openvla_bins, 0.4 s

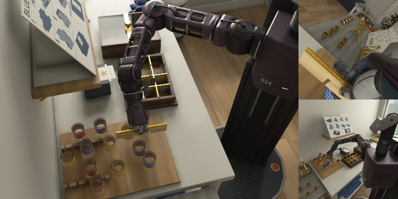R -26 102 1142, 1 67 74, 25 72 -65, 1, tips 13 34 104, 18 48 104, 4 47 106, -8 34 56, -18 33 50. Base. Camera 1102, 0 -61 -79

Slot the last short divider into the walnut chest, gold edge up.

129 70 173 127 129 132 0 128 128 128 128 128 128 128 128 128 128 128 128 128 128 128 128 128 128
